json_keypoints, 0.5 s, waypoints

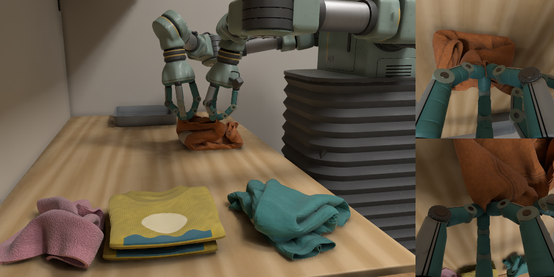R 527 -39 91, -14 11 -98, -75 64 17, 1, tips 0 -9 142, 8 5 142, -6 1 141. L 446 -20 90, 19 -10 -98, 76 65 9, 0, tips 0 9 143, 5 -4 141, -5 -3 141. Base. Camera 643 1003 289, -16 -96 -24, -99 17 0
{"right": {"points": [543.6, -52.1, 208.7, 535.1, -46.0, 88.7, 519.4, -32.7, 92.3], "thumb": [0.0, -9.1, 142.4], "index": [8.2, 5.1, 142.0], "middle": [-6.4, 1.3, 141.0]}, "left": {"points": [422.6, -8.5, 207.0, 453.4, -13.6, 90.7, 438.3, -26.6, 89.0], "thumb": [0.0, 9.3, 142.8], "index": [5.4, -4.1, 141.2], "middle": [-4.9, -3.4, 141.2]}, "base": [0.0, 0.0, 0.000]}

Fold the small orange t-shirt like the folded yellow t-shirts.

{"right": {"points": [541.1, -62.9, 220.5, 542.0, -62.9, 98.7, 514.2, -33.7, 105.4], "thumb": [0.0, 11.9, 128.1], "index": [-18.9, -10.9, 118.9], "middle": [19.4, -10.7, 118.8]}, "left": {"points": [423.2, -6.0, 217.6, 465.5, -5.8, 103.3, 430.5, -29.5, 98.2], "thumb": [0.0, -12.7, 127.8], "index": [-19.8, 11.0, 118.8], "middle": [19.8, 11.4, 119.1]}}
